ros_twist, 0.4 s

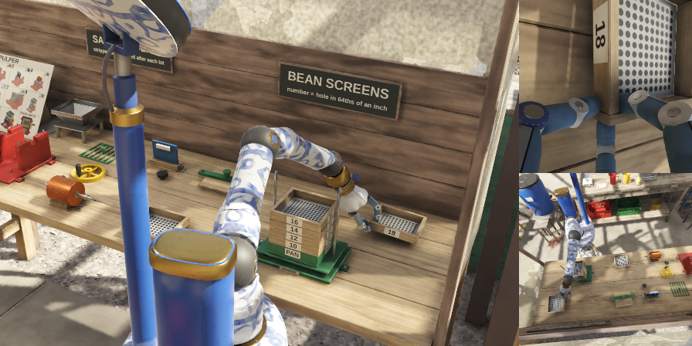R 670 -254 846, 18 -53 -83, -58 -74 34, 13, tips 0 -14 144, 14 7 145, -12 7 144. Base. Camera -954 -301 1859, 86 21 -47, 25 -97 3

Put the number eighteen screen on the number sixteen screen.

twist: {linear: {x: 0.001, y: 0.000, z: 0.042}, angular: {x: 0.00, y: 0.00, z: 0.00}}
gripper: {position: 0.000}
thumb: {thumb_x: 0.000, thumb_y: 0.013, thumb_z: -0.008}
index: {index_x: -0.017, index_y: -0.009, index_z: -0.016}
middle: {middle_x: 0.013, middle_y: -0.008, middle_z: -0.013}
cmd_vel: {linear: {x: 0.000, y: 0.000}, angular: {z: 0.000}}
